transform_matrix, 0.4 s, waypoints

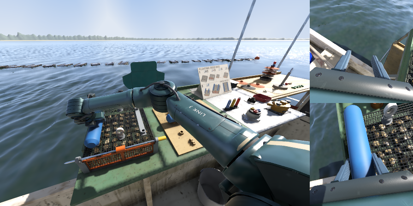R 623 38 118, 61 -10 -79, -17 -98 -1, 55. L 512 404 196, 72 18 -67, 24 -97 0, 56. Base. Head -27 32. Camera 108 -41 487, 76 -39 -52, -46 -89 0
right matrix: 0.773 -0.174 0.609 0.623 -0.140 -0.985 -0.104 0.038 0.618 -0.005 -0.786 0.118; gripper: 0.055
left matrix: 0.651 0.242 0.719 0.512 0.162 -0.970 0.181 0.404 0.742 -0.001 -0.671 0.196; gripper: 0.056
base: 0.000 0.000 0.000
head: -0.478 0.551

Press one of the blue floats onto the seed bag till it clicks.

right matrix: 0.791 -0.175 0.587 0.624 -0.142 -0.985 -0.102 0.037 0.596 -0.002 -0.803 0.125; gripper: 0.045
left matrix: 0.652 0.242 0.719 0.513 0.162 -0.970 0.181 0.404 0.741 -0.001 -0.671 0.197
head: -0.477 0.551
